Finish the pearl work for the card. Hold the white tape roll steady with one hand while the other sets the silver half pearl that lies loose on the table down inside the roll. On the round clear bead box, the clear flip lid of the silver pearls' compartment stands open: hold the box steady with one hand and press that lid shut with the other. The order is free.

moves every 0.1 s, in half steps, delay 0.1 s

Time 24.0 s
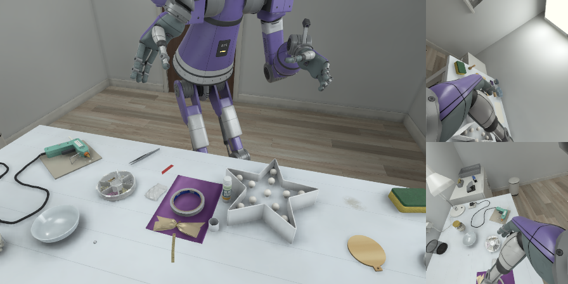C534 R465554405493572431424541551096t515488623i521606624m504606625r487607622e424486444 L568561433439500421423474559096t515512623i521394624m504394625r487393622e575601546

hold
Rm500498500
Ri498500500m500481499r500489501
Ri496500500m500456485r500458494
Ri495500500m502444462r502436467
Rm502458456r503448447
Ri498500500m502481468r502477456
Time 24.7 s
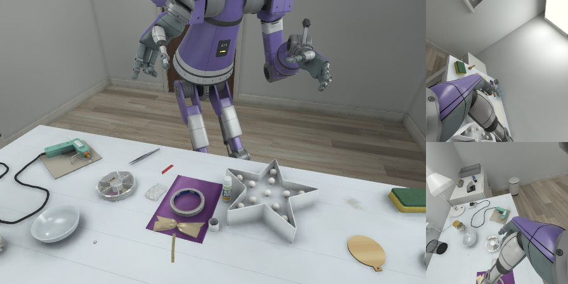C534 R465554405493572431424541551073t515488623i516605624m505548592r489543592e424486444 L568561433439500421423474559096t515512623i521394624m504394625r487393622e575601546

Rr501496478
Rm500499494r500499493
Rm500500495r500500495
R500502500
R504506500502502495500
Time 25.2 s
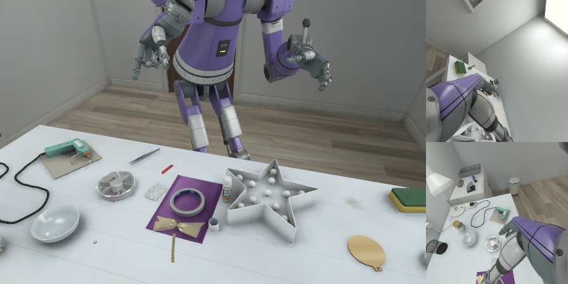C534 R465554405493572431424541551072t515488623i516605624m506543575r490540567e424486444 L568561433439500421423474559096t515512623i521394624m504394625r487393622e575601546

R510514501504504486500
R516524500507508480500e488512500
R525532500511512471500e491512500
R534538499512516461500e485520502
R543540499513520454500e479530500
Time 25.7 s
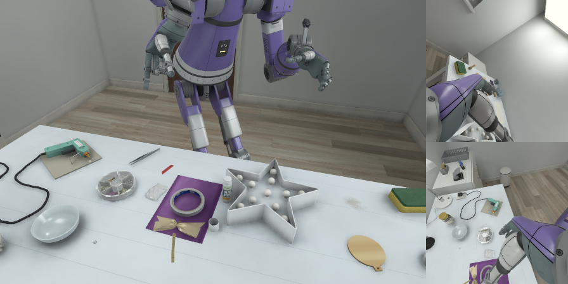C534 R471561405505578437441553561072t515488623i516605624m506543574r490540566e421490444 L568561433439500421423474559096t515512623i521394624m504394625r487393622e575601546

R552538494513524446500e477536499
R562534488516530438500e475542500
R572528480516536431500e473550501
R575518469513540426500e474556503
R573506454513546421500e475558505
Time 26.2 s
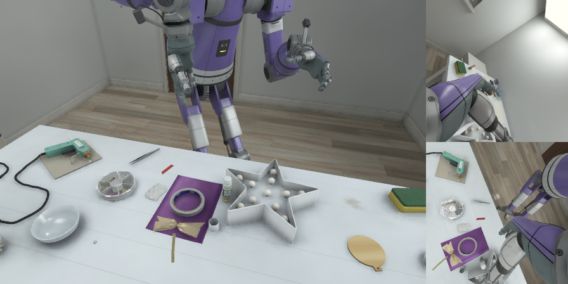C534 R492569400535573441507561579072t515488623i516605624m506543574r490540566e415502444 L568561433439500421423474559096t515512623i521394624m504394625r487393622e575601546

R567492435514554419500e475564505
R554482417513562417500e478570506
R533478401513568417500e482572505
R509478382513574417500e483576507
R477484370511580422500e488576507
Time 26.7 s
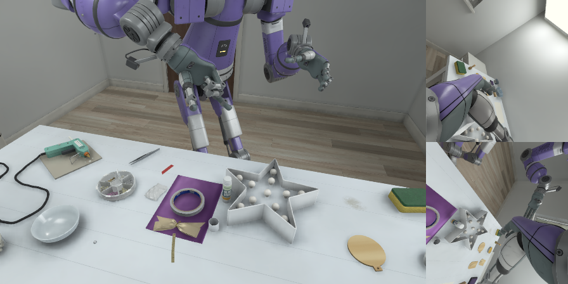C534 R501564376542552426579520558072t515488623i516605624m506543574r490540566e410519445 L568561433439500421423474559096t515512623i521394624m504394625r487393622e575601546

R444500369512584429500e492576509
R420506371512588429500e495576512
R407504385509586431500
R401492402506584430500e503578514
R393494425510582432500e507576517
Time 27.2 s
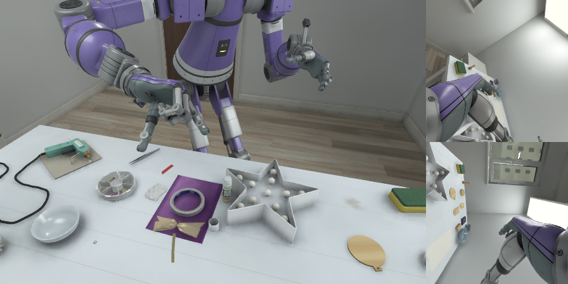C534 R479563344507545411588456484072t515488623i516605624m506543574r490540566e410539448 L568561433439500421423474559096t515512623i521394624m504394625r487393622e575601546

R383514447516582438500e510574517
R382542470522576446500e513570518
R387570491530572451500e515568519
R402582509534566458500e519560517
R418594526538558462500e520556519
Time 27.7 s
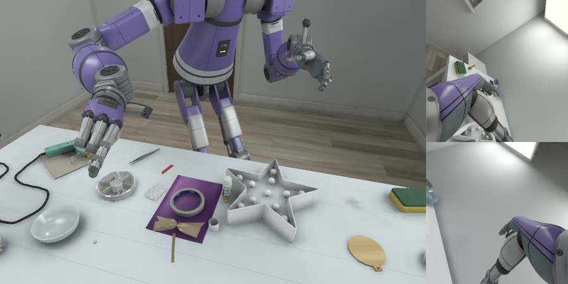C534 R445580338476573436520439423072t515488623i516606624m506543574r490540566e413557453 L568561433439500421423474559096t515512623i521394624m504394625r487393622e575601546

R437596538539550467500e519550517
R456590543537540472500e517542513
R470578545535532476500e516534512
R482566542530526481500e515526510
R490552535523518484500e511520507
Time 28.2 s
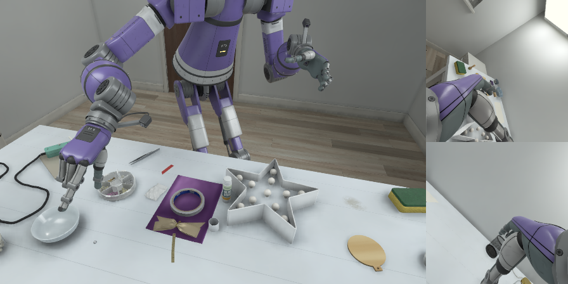C534 R436603351481594470481467408072t515488623i516605624m506543574r490540566e417567457 L568561433439500421423474559096t515512623i521394624m504394625r487393622e575601546

R494536526517512490500e507514505
R498522517512508493500
hold
R501502502
hold
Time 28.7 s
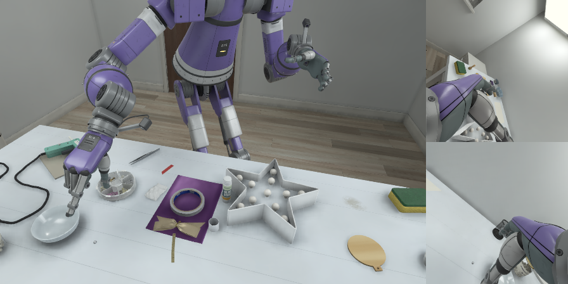C534 R436607355483596478475474407072t515488623i516606624m506543574r490540566e418570457 L568561433439500421423474559096t515512623i521394624m504394625r487393622e575601546

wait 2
Lt511493502i500495498m500498500
Lt543468499i502485493m500490498r500495498
Lt559437483i504470481m500476494r498486495
Lt546414463i505471479m500462483r496472485
Lt502413452i504476478m500465480r496470480
Lt483443466m501483488r497479484
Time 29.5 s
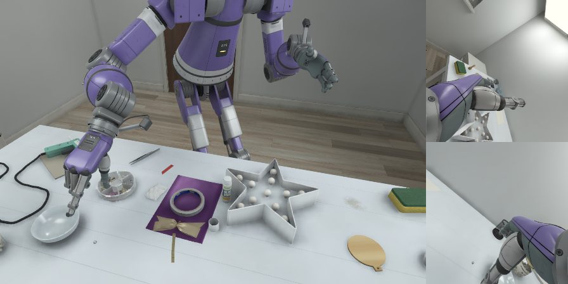C534 R436607355483596478475474407072t515488623i516606624m506543574r490540566e418570457 L568561433439500421423474559061t580440600i525365607m504362615r485372612e575601546

Lt483475485i501496496m501492492r499493494
Lt490493498i501499499m500502501
Lt494504507i501509509m500538520r500517512
Lt489511513i502520516m500592509r504569517
Lt481518515i502526518m501603464r507600482
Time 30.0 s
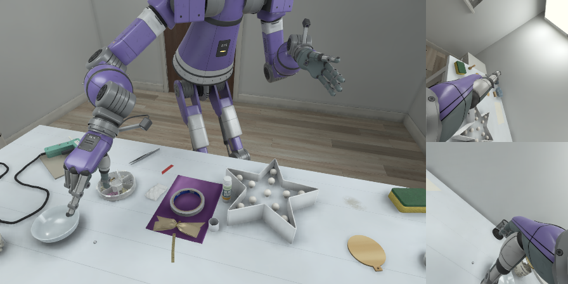C534 R436607355483596478475474407072t515488623i516606624m506543574r490540566e418570457 L568561433439500421423474559020t558402581i527363605m504371620r483369609e575601546

Lt475516511i502516510m501569443r506582449
Lt478506502r504537444
Lt488505500i500504502
Lt492505500m500500493
Rt500502500i500499500 Lt496508497i499506503m500499494r500499495
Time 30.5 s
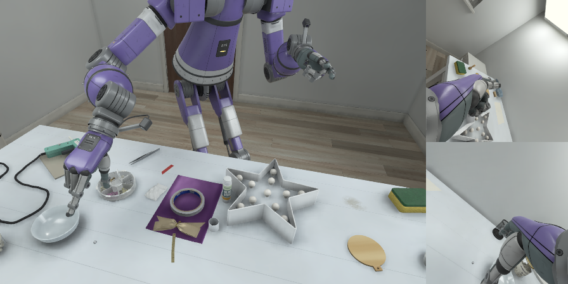C534 R436607355483596478475474407072t515488623i516606624m506543574r490540566e418570457 L568561433439500421423474559000t533408597i529385619m505461569r490464563e575601546

R499504498t500507502i500493502 L494506497497502495500t499510500m500499496
R498510497503500501500t500512501i500489501 L485512494490504487500t499504499i500503501
R498512497t500514500i499485498 L477518492486506480500t499503500
R500512496504500500500t500511497i500488495 L469524490483508475500
R501514497t500509492i500489487 L465526487480508472500
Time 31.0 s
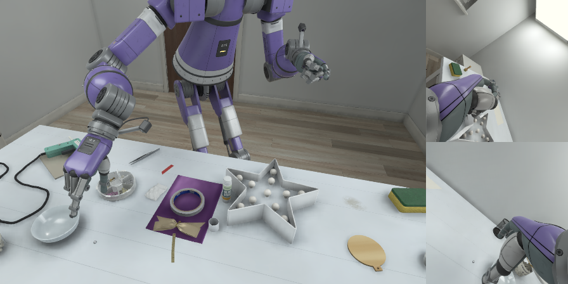C534 R435609354483596479475476406050t515502624i515590624m506543574r490540566e419570456 L564564431437501423423487563000t533421594i529390622m505460564r490463559e575600549

R498512497503500501500t500511485i501488485 L465526487479508471500
R500512496503500501500t501510485i501489488 L464528488479510471500
R500512496503500498500t501511489i501490494 L466526489480510472500
R501514497503500498500t501512495i501491498 L466526489482508471500
R500514496503500501500i502488500 L465526487482508471500
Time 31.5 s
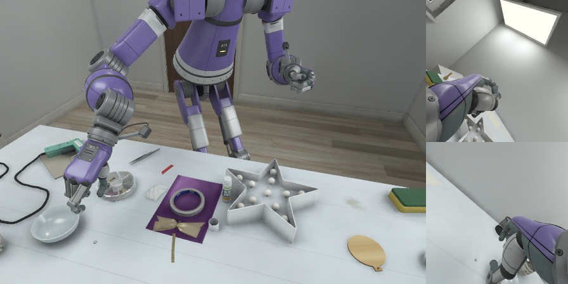C534 R435613353484597483475479405022t517520607i517571607m506543574r490540566e421570455 L553573428431506428431524568000t532422595i529390621m505460564r490463559e578599549

R498512497503500501500t501510500i501495500 L465526487480510472500
R498512497503500501500i501495500 L465526487480510472500
R498514497504500500500 L466528489482508471500
R500512496t500496500 L466526489482508471500
R500512496502500499500t500500498i501493498m500500498r500500498 L464526488479510471500
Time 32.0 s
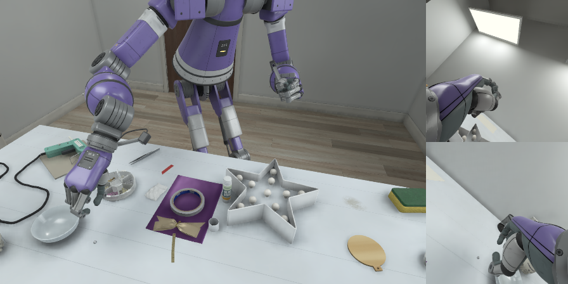C534 R435616352483598486475482405008t518530607i518564608m506543574r490540566e423571453 L544580425428512432445550567000t532422595i529390621m505460564r490463559e583599544

R499514498503500501500t500501500i500499500m500500501r501500500 L464526488479510471500
R498512497504500500500t500504500m500500501r500500501 L464526488482510471500
R500512496t500503500i500499500m500500501r500500501 L464526488482508471500
R500512496503500501500t500501500i499501501 L465526487481508470500
R498512497503500501500 L465526487481510470500
